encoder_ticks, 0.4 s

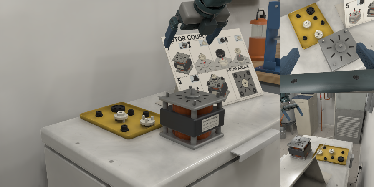R joints -129 4 -79 114 -46 63 -82, 431 223 302, 63 -34 -70, -45 -89 2, 110. Torso joints 492. Camera -85 934 423, 67 -68 -29, -72 -69 -2
582,2094,1143,3346,1520,2765,1110,110,492

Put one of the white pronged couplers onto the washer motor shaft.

741,2162,1199,3331,1637,2667,984,110,492
